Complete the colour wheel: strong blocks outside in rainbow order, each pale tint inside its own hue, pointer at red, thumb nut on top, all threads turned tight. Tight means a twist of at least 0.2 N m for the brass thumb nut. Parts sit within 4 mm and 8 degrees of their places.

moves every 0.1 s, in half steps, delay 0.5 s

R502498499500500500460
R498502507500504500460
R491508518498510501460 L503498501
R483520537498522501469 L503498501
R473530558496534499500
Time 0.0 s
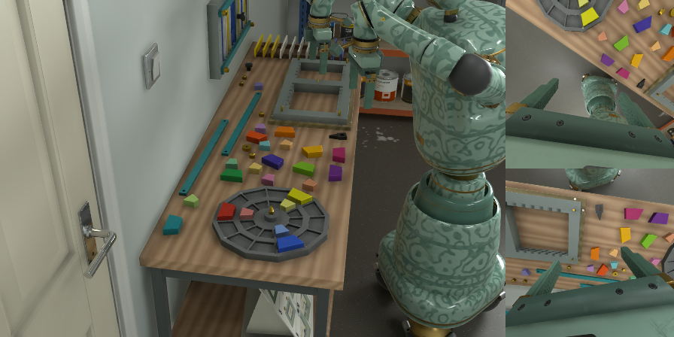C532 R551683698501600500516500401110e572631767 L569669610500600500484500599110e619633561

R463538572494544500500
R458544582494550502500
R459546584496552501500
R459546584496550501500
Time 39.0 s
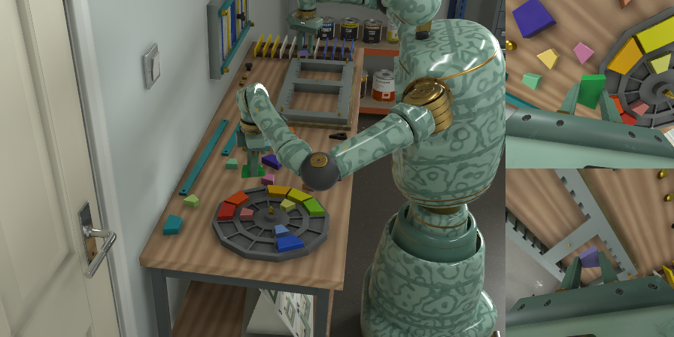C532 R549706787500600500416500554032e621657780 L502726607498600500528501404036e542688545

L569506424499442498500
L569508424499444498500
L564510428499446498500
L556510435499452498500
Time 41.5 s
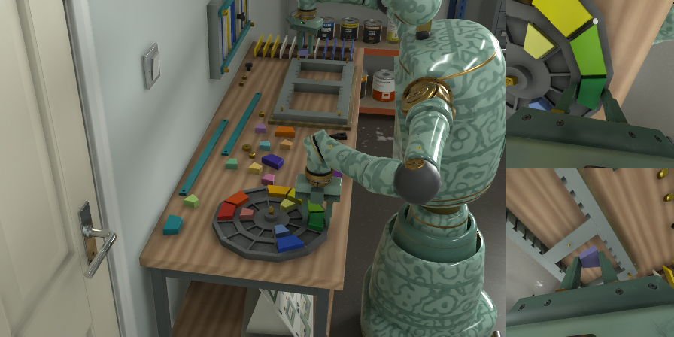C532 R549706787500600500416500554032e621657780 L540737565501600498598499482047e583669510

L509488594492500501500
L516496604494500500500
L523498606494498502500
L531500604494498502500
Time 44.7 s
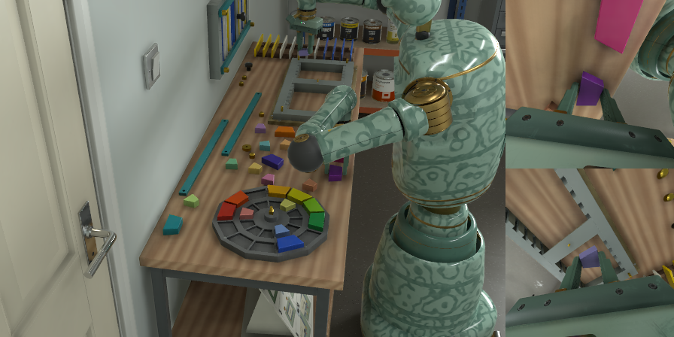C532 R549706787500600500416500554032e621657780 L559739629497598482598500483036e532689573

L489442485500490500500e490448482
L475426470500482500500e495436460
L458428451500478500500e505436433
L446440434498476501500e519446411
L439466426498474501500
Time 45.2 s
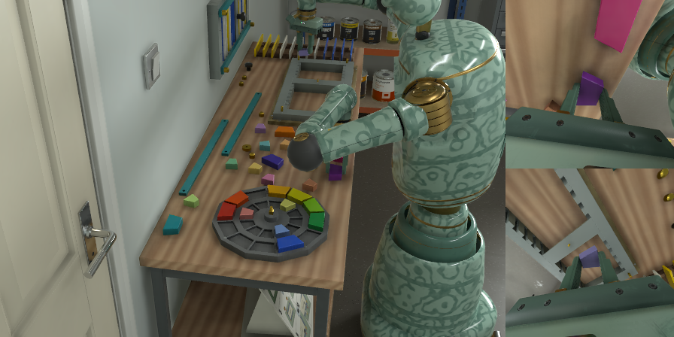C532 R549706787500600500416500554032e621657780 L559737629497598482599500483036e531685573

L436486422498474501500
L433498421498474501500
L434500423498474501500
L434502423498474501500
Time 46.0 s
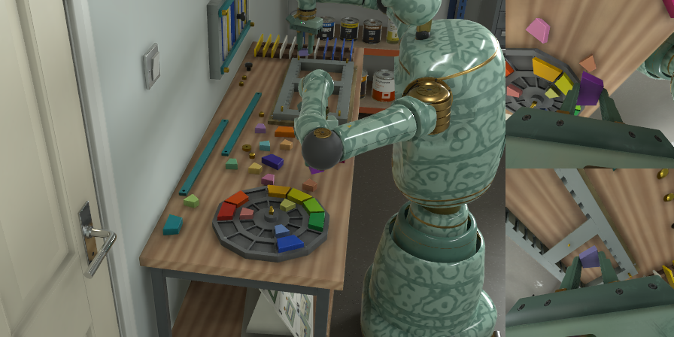C532 R549706787500600500416500554032e621657780 L538719604503598482599500516036e542671540

L434506423499474503500
L434512423499474503500
L433520421498474501500
L433524421498474501500
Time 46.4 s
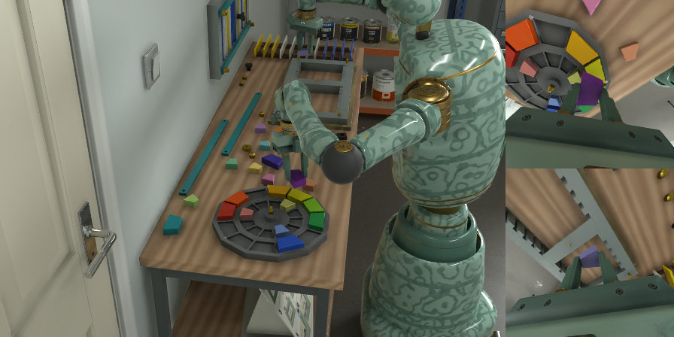C532 R549706787500600500416500554032e621657780 L524719587507598483594500535036e550672530

L436528422499474503500
L440528427499474503500
L444524434499474503500
L459518453498480501500
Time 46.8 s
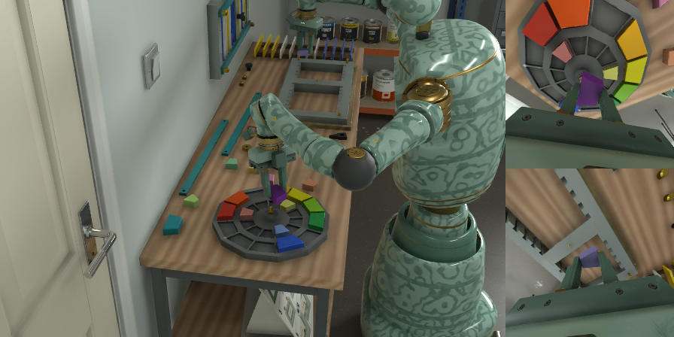C532 R549706787500600500416500554032e621657780 L510721570510598485585500553036e554673526

L476512472498486501500
L489506487499492503500
hold
hold
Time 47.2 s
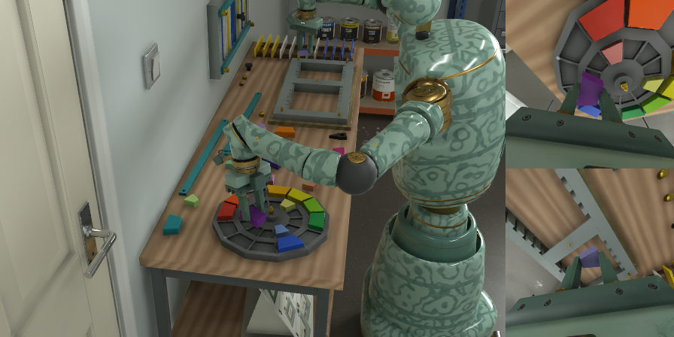C532 R549706787500600500416500554032e621657780 L497726554513598487572499569036e553675528

hold
hold
hold
L501510502
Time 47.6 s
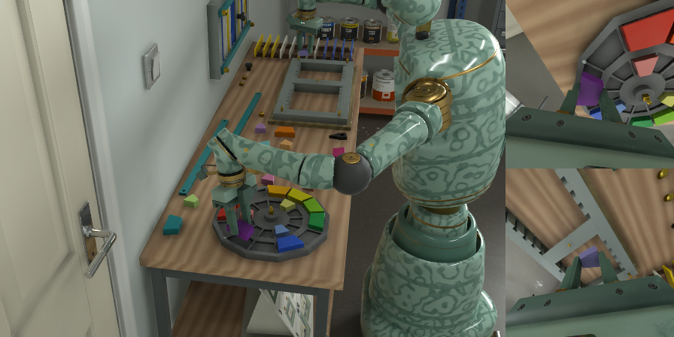C532 R549706787500600500416500554032e621657780 L492728548513598488566500576036e552676529

L499520504
L499526504
L500526500
L502522499
L502516499500500500511
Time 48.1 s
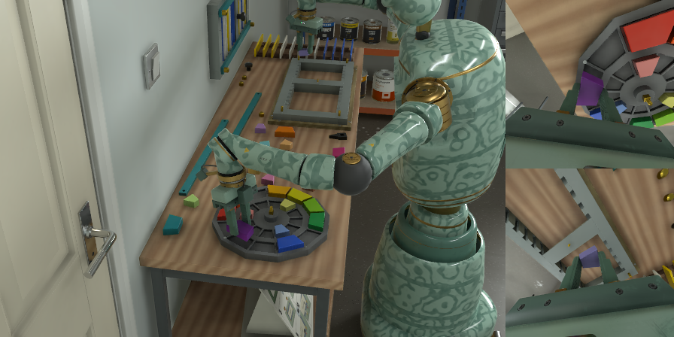C532 R549706787500600500416500554032e621657780 L492729549513598488566500575036e552676529

L502508499
hold
hold
hold
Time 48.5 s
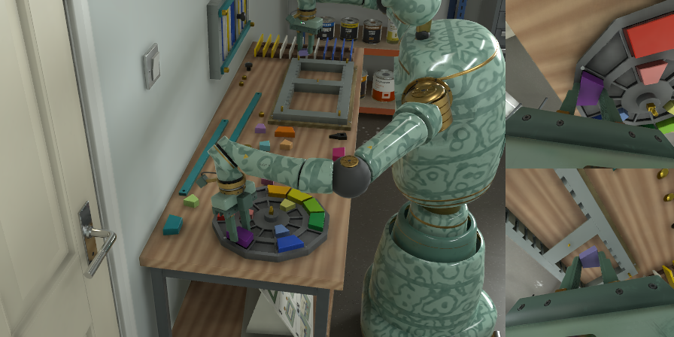C532 R549706787500600500416500554032e621657780 L492735549513598488566500575036e552679529

hold
L503488501
L503474508502498499500
L506464523503494501500
L512468542501492502500
L519480568501490502500
L524492589503488501500
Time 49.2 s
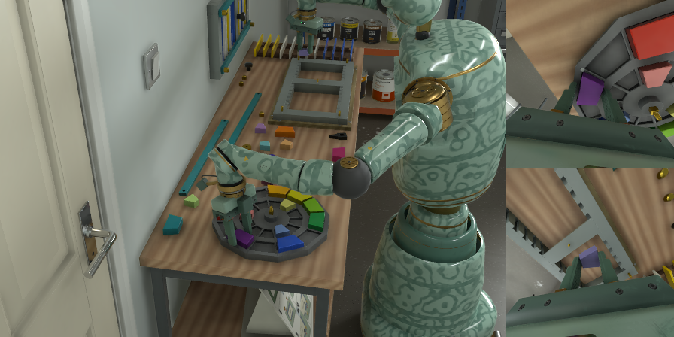C532 R549706787500600500416500554032e621657780 L492736549514598488566500576047e552679529

L526498601503488501500
L527500605503488503500
L527498605503488503500
L526498603503488501500
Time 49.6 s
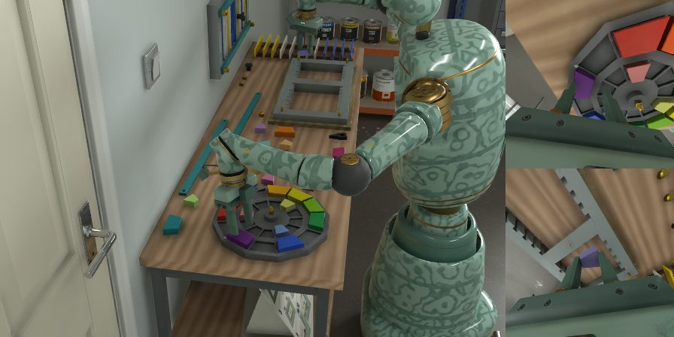C532 R549706787500600500416500554032e621657780 L493729556513599489562501578047e551676530

L527498605504488501500
L527498605505488503500e469508546
L526500603503490503500
L526500603503490503500
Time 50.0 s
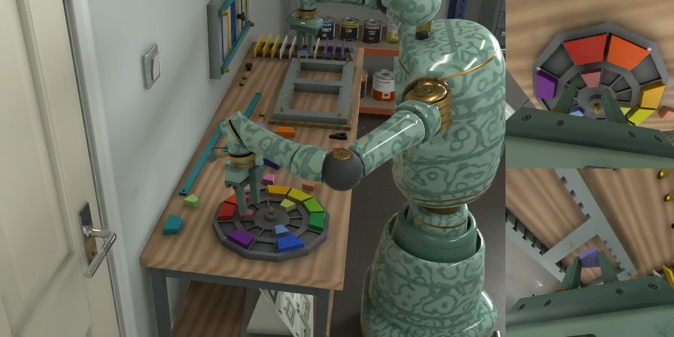C532 R549706787500600500416500554032e621657780 L499729578511599492555501584047e546676536

L526498603503488503500
L528498602503488503500
L526498603503488503500
L526498603501488502500
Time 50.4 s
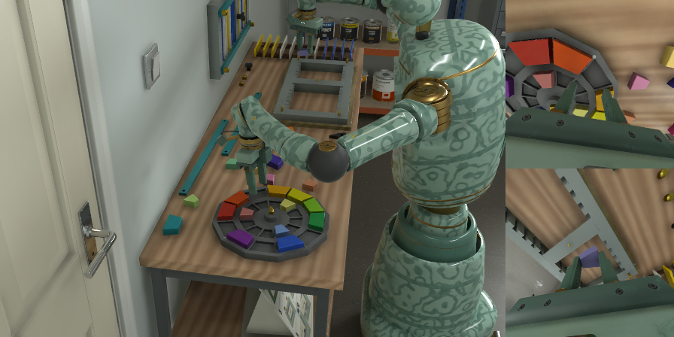C532 R549706787500600500416500554032e621658780 L504729601510599494547500588047e539677546

L526498603501488502500e480502585
L527502605503488503500
L526504603504488505500
L526506603503488503500
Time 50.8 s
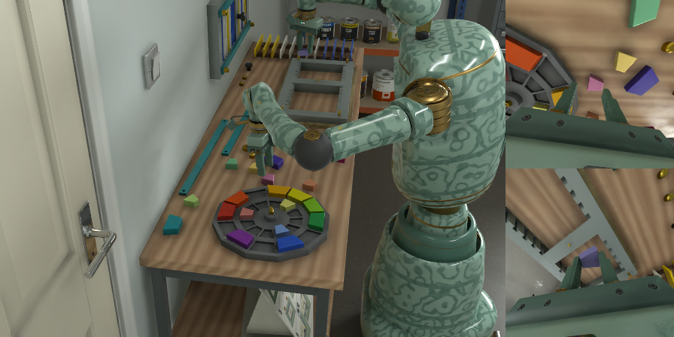C532 R549706787500600500416500554032e621658780 L510729623508600496539500592047e532676561

L526506603503490503500
L526508603501490504500
L526510603501488504500e517508594
L526510601501488504500e524510595
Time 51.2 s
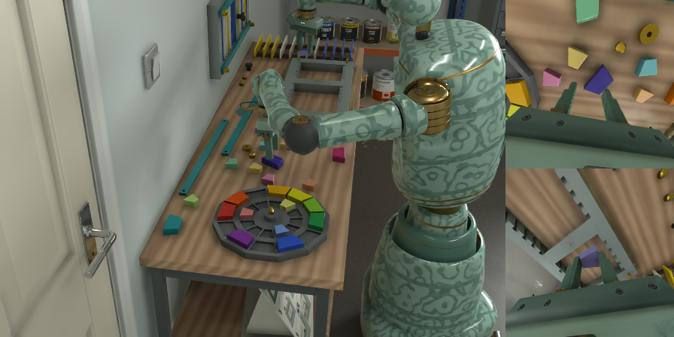C532 R549706787500600500416500554032e621657780 L515730646506600497530501595047e529676580

L524508595502488506500
L521506588504488505500
L515504563503492503500
L508504537501494502500
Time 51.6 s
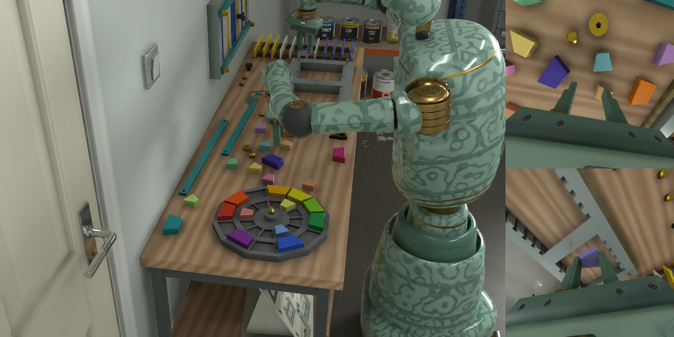C532 R549706787500600500416500554032e621657780 L521731669504600498522501598047e531676601

L503502516501496502500
L500500506
hold
hold
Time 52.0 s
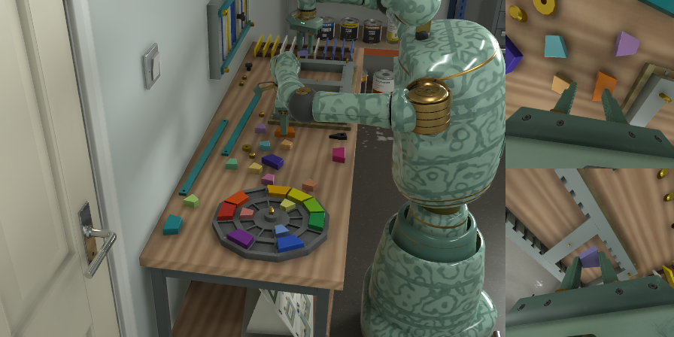C532 R549706787500600500416500554032e621658780 L526733689502600499513501599047e537677619

hold
L497512499
L493522498501500502500
L496524499
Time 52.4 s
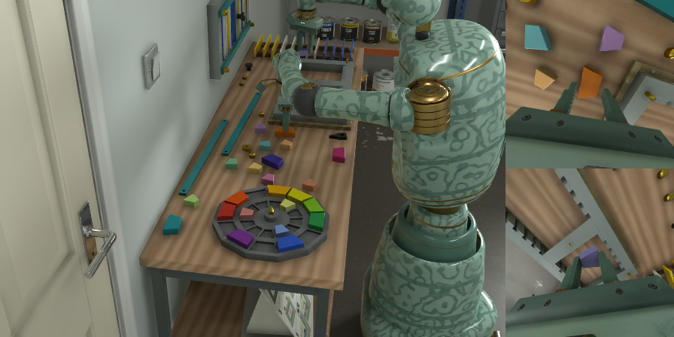C532 R549706787500600500416500554032e621658780 L526734692501600499511501599047e538677622

L497518499
L502510499
L502502499500500500477
hold
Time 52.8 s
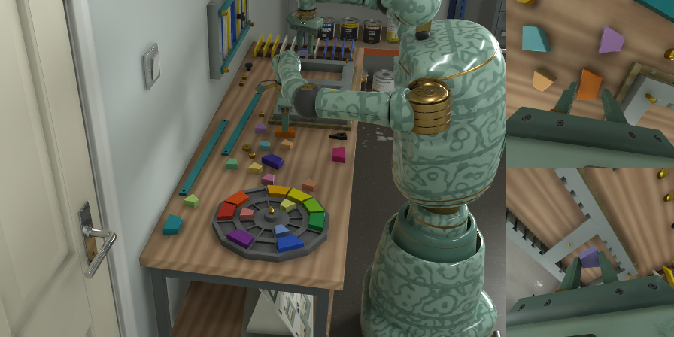C532 R549706787500600500416500554032e621658780 L525736692500600499511501599047e539678622

hold
hold
hold
hold
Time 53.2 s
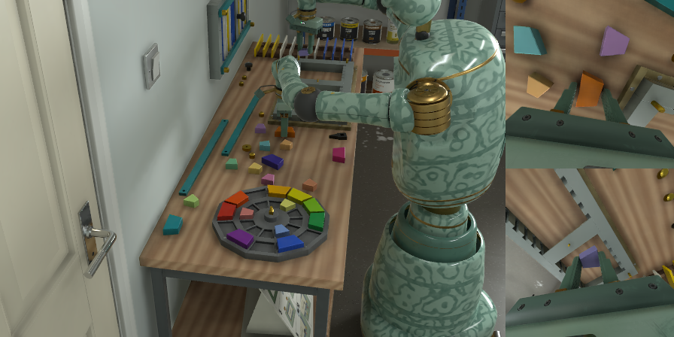C532 R549706787500600500416500554032e621658780 L525739692500600500511500599036e539680622

L500496500
L499484498
L501466496500502500500
L497448484500512500500
L492440469501526502500
L488454447500542500500
L485474429500556500500
L479490420500564500500
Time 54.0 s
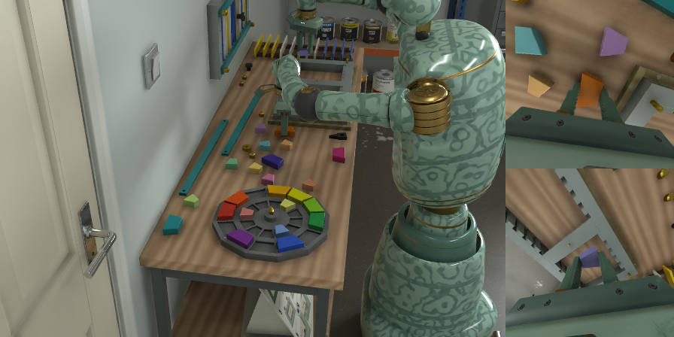C532 R549706787500600500416500554032e621658780 L525737692500600500511501599036e538678621

L479496418498566501500
L481500418498568501500e487526424
L480500416500568500500e493530424
L480502416499568498500e498528425
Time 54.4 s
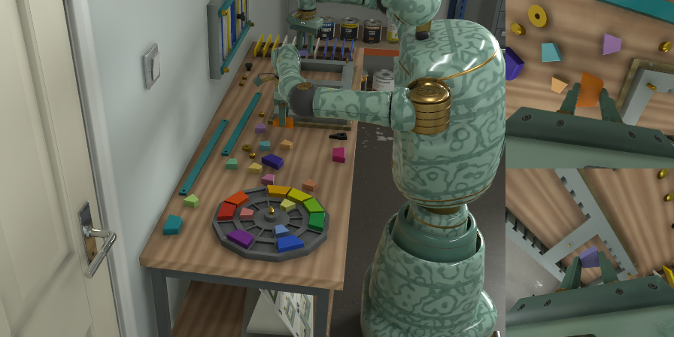C532 R549706787500600500416500554032e621658780 L523726684499600500535500594036e533674610

L480502416498568501500e501524428
L480502416498568501500e505524429
L480500416498568501500e509522432
L480502416498568501500e513524432
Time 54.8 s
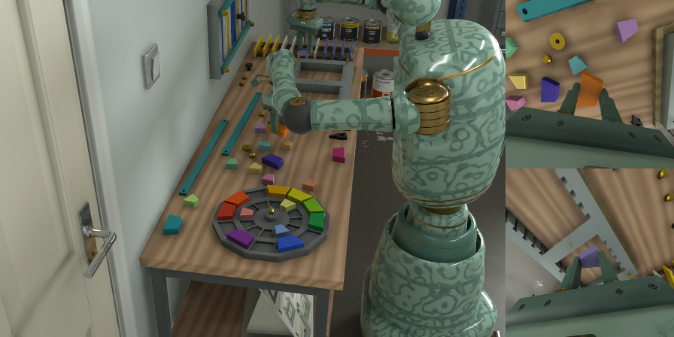C532 R549706787500600500416500554032e621657780 L518725666499600501576500565036e530679593

L480502416498568501500
L481502418498568501500
L481504418498568501500
L481506418500568500500
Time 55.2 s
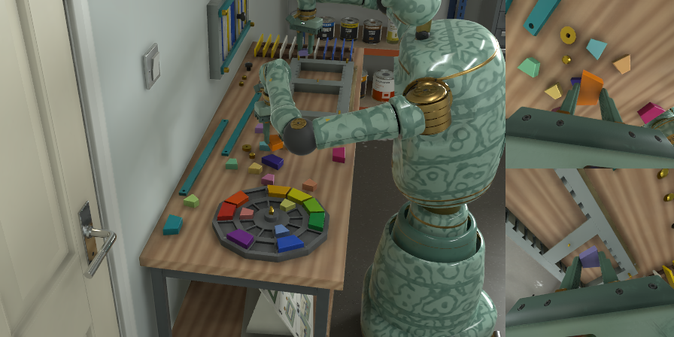C532 R549706787500600500416500554032e621657780 L514725648500600501598500520036e531685577

L481506418500568500500e529530448
L478506417498568501500e531530454
L479508418499566503500e530522456
L481508424499564503500e527508455
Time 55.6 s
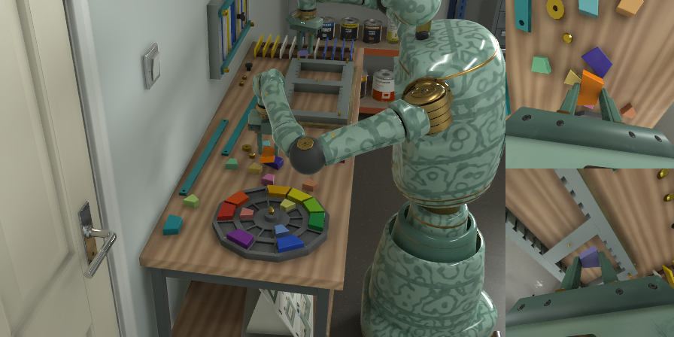C532 R549706787500600500416500554032e621657780 L510726630500600500595500469036e535689563

L485506431498558501500
L489504449498542501500
L492502469498526501500
L496500487
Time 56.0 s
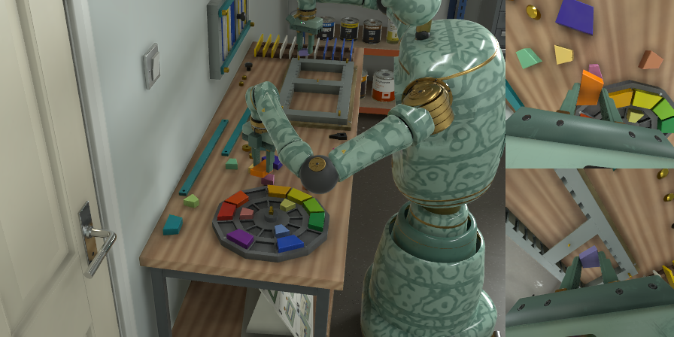C532 R549706787500600500416500554032e621657780 L505727612501600500567500426036e541695552

L501500496500504500500
hold
hold
L500498500
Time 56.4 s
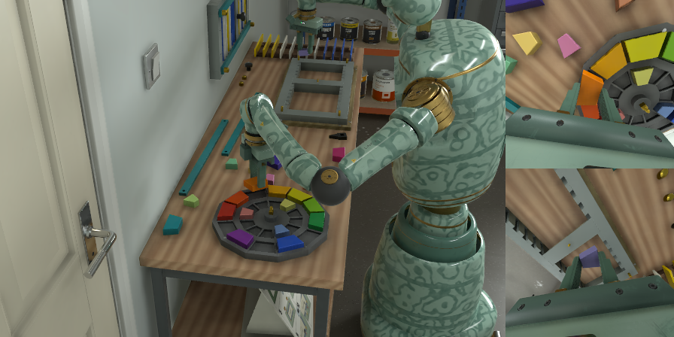C532 R549706787500600500416500554032e621657780 L502729599500600500536500407036e545696546

hold
hold
L501508502499500503500
L501518504497500505500
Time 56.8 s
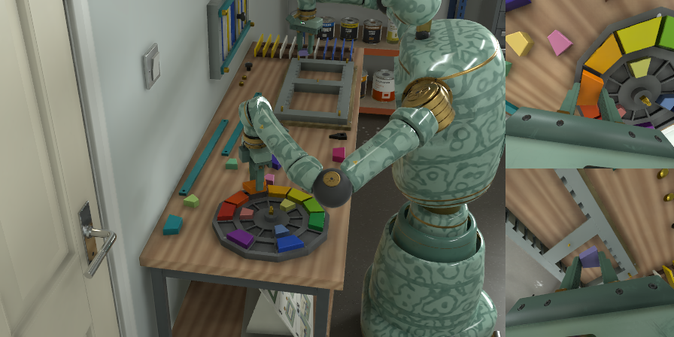C532 R549706787500600500416500554032e621657780 L501729598500600499532499405036e546696545

L501522504
L500522500
L502520499
L502514499501500502511
L500506500
hold
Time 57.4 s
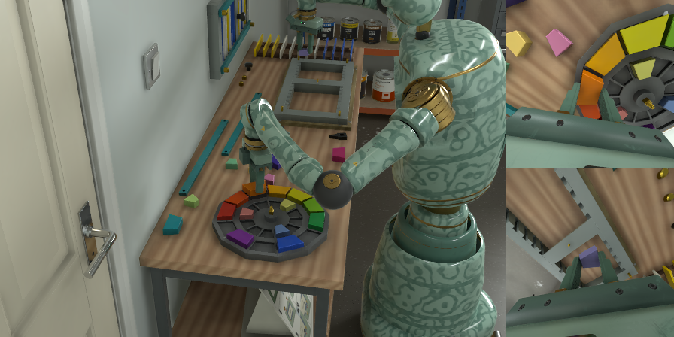C532 R549706787500600500416500554032e621657780 L501732599498600498532499405036e546699546

hold
hold
hold
L503484501
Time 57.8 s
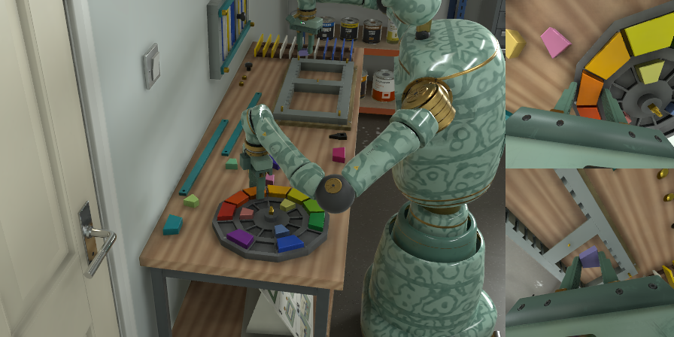C532 R549706787500600500416500554032e621657780 L501736599498600498532499405047e548702547

L504470505500504500500
L506466519499514498500
L513470538499526498500
L519482561500540500500e475486532
L525494580502554499500e474496547
L528498590501560497500e470498556
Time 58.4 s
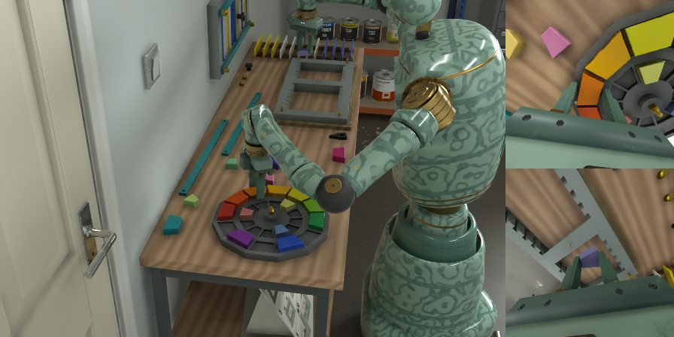C532 R549706787500600500416500554032e621657780 L501734599498600499532499405047e546699546

L529500592499562498500e473498564
L529502593499562498500e476496567
L529506592502560499500e482504572
L527514586502558499500
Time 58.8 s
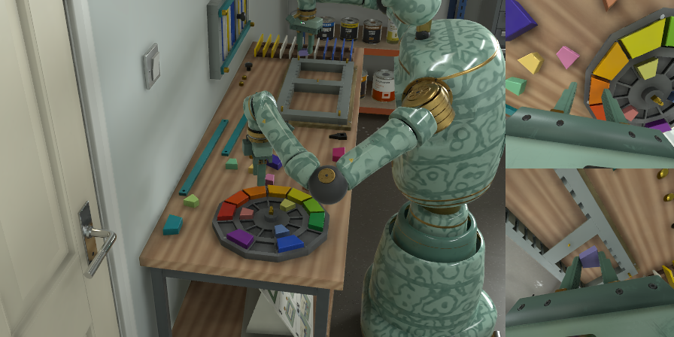C532 R549706787500600500416500554032e621657780 L504729609498600499508499400047e541696553

L524520578501552497500e495514565
L519518557500538500500e497508547
L512512534500522500500e501510529
L505506515502510499500
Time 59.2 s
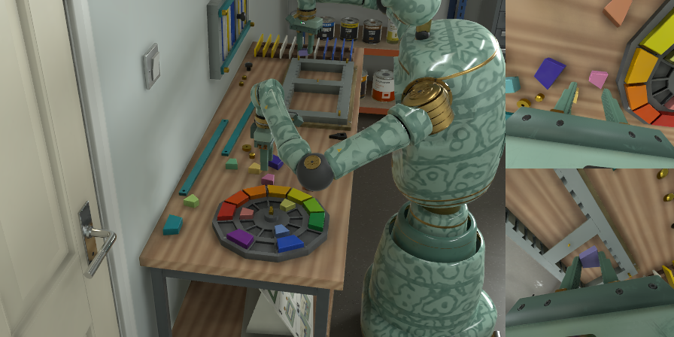C532 R549706787500600500416500554032e621657780 L510729630500600498462498407047e536696568

hold
hold
hold
L502500499
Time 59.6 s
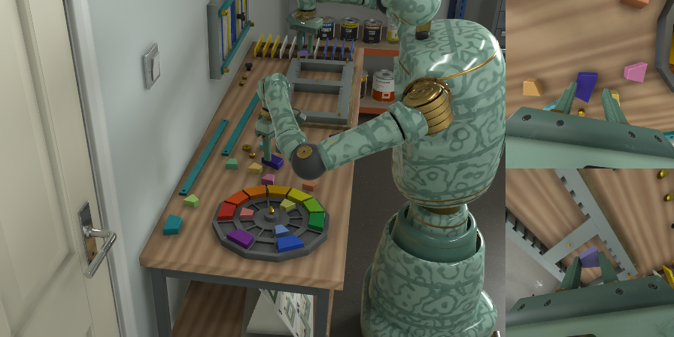C532 R549706787500600500416500554032e621658780 L515733644500600498433499426047e535698579

hold
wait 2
L499512498501502502500
L499524498
L502524499
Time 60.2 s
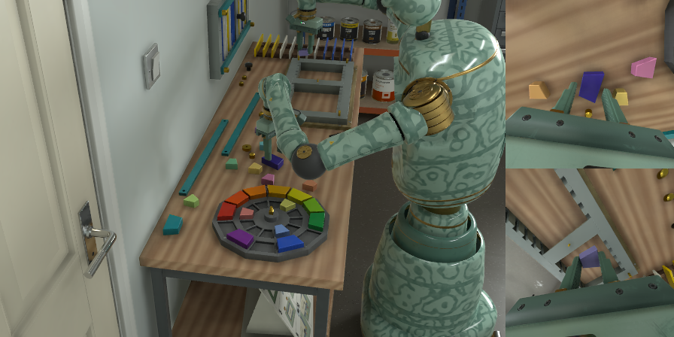C532 R549706787500600500416500554032e621658780 L515734646501600499432500427047e535699580

L502518499
L500510500
hold
hold
L502498499499500503477
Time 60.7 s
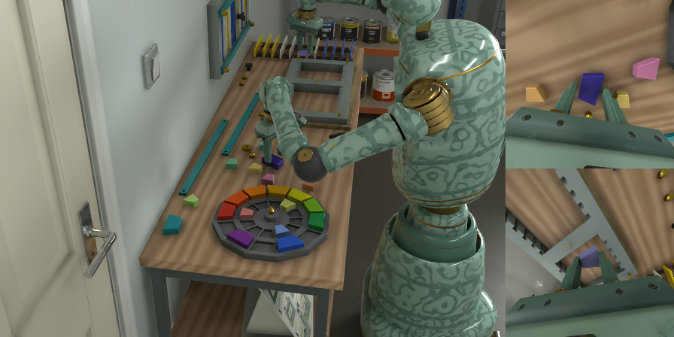C532 R549706787500600500416500554032e621658780 L515737645500600499431499428047e537703580

hold
L499500498500500500500
L499500498
L502496499
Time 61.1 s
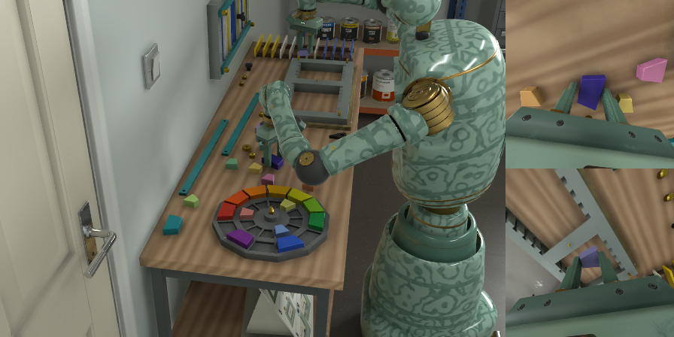C532 R549706787500600500416500554032e621658780 L515739645500600499431499428047e538704580

L502482499
L501464496
L498442482500496500500
L497426461500490500500
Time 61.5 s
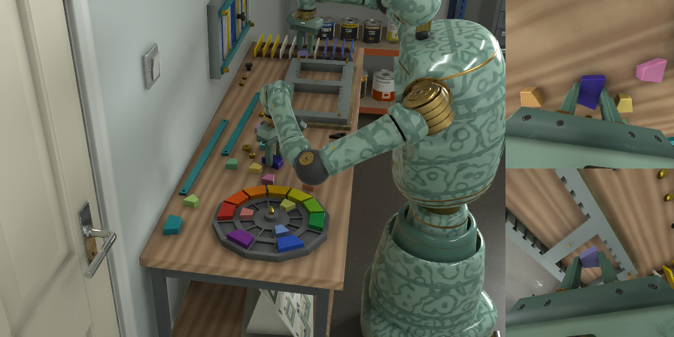C532 R549706787500600500416500554032e621658780 L515739645499600499431499428036e538704580

L495426434499486498500
L493440416499486498500
L491464404499486498500e514474415
L491486399499486498500
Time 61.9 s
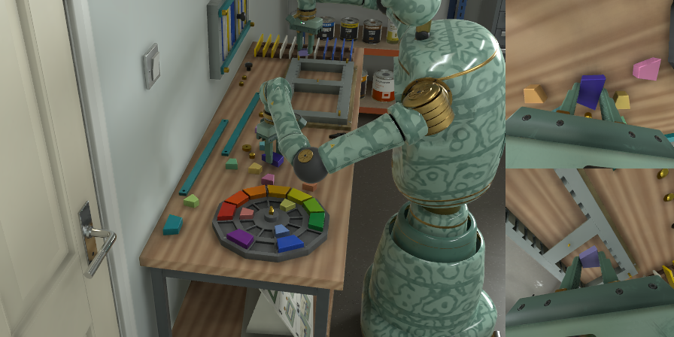C532 R549706787500600500416500554032e621658780 L515734645499600499431499427036e535698578

L491498399499486498500
L491498399500486500500
L491498399498484501500
L491500399498484501500
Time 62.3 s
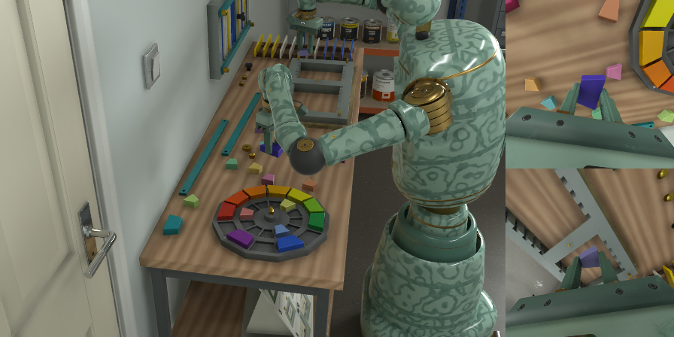C532 R549706787500600500416500554032e621658780 L513720630499600499439499421036e534687562

L490500400499486498500
L490500400500486500500e550498441
L491502399498486501500e551500445
L491504399498486501500
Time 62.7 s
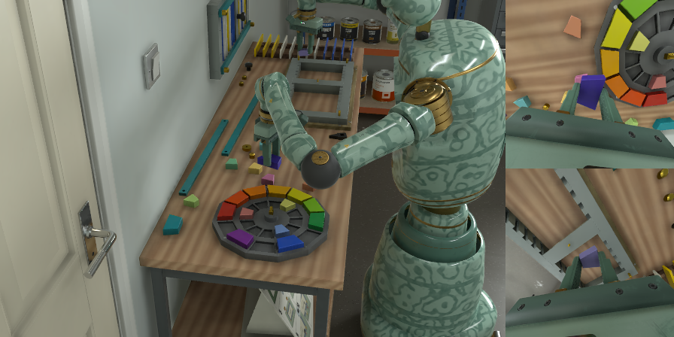C532 R549706787500600500416500554032e621658780 L511719608499600500447499415036e542686544

L490510402500486500500
L490518402500486500500
L490522400498486501500
L490524402498484501500
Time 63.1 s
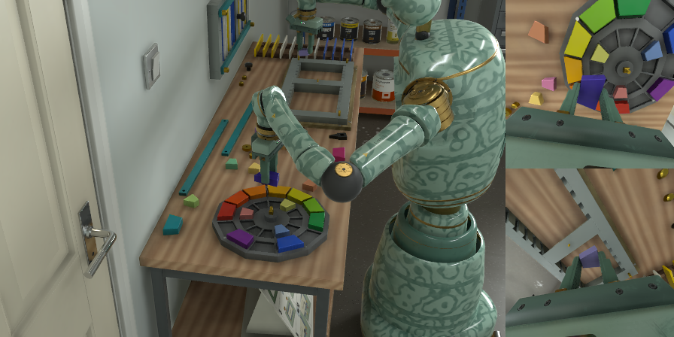C532 R549706787500600500416500554032e621657780 L509719586500600500457500410036e553685530

L492524408500484500500
L493522416500486500500
L494514439498490501500
L496508463498492501500
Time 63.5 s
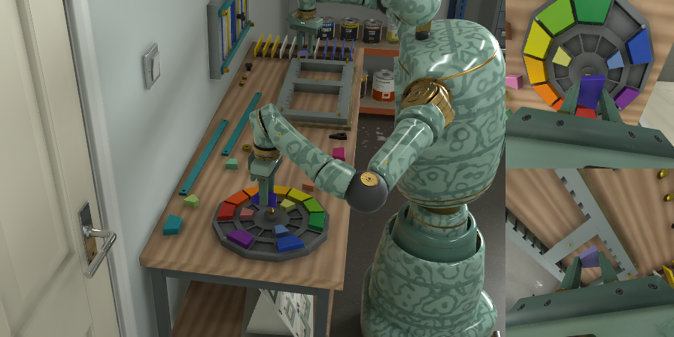C532 R549706787500600500416500554032e621658780 L507722565500600500467500405036e564684521

L499504484
hold
L501500497
hold
